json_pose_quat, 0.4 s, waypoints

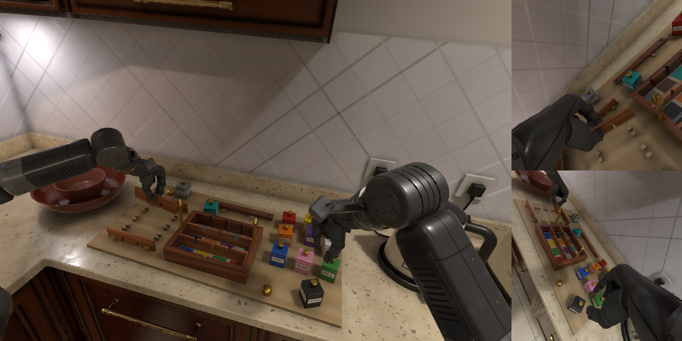R 444 -277 223, 0 1 -100, 86 50 0, 16, tips 15 25 124, 15 68 126, 6 43 75, -10 40 66, -21 39 60. L 595 205 116, 0 0 -100, -99 12 0, 3, tips 14 -38 123, 20 -55 125, 6 -55 124, -10 -40 66, -21 -39 60. Base. Camera 46 -227 588, 85 20 -49, 28 -96 8
{"right": {"position": [0.444, -0.277, 0.223], "rotation": [0.003, -0.499, -0.867, -0.002], "gripper": 0.016, "thumb": [0.015, 0.025, 0.124], "index": [0.015, 0.068, 0.126], "middle": [0.006, 0.043, 0.075], "ring": [-0.010, 0.040, 0.066], "little": [-0.021, 0.039, 0.060]}, "left": {"position": [0.595, 0.205, 0.116], "rotation": [0.000, 0.664, -0.748, -0.001], "gripper": 0.003, "thumb": [0.014, -0.038, 0.123], "index": [0.020, -0.055, 0.125], "middle": [0.006, -0.055, 0.124], "ring": [-0.010, -0.040, 0.066], "little": [-0.021, -0.039, 0.060]}, "base": [0.000, 0.000, 0.000]}

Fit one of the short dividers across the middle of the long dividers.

{"right": {"position": [0.444, -0.278, 0.222], "rotation": [0.004, -0.498, -0.867, -0.002], "gripper": 0.015, "thumb": [0.016, 0.026, 0.124], "index": [0.015, 0.069, 0.125], "ring": [-0.010, 0.041, 0.066], "little": [-0.020, 0.039, 0.059]}, "left": {"position": [0.642, 0.130, 0.134], "rotation": [-0.003, 0.476, -0.879, 0.009], "gripper": 0.000, "thumb": [0.014, -0.043, 0.122], "index": [0.020, -0.052, 0.124], "middle": [0.006, -0.053, 0.124], "ring": [-0.010, -0.041, 0.066]}}
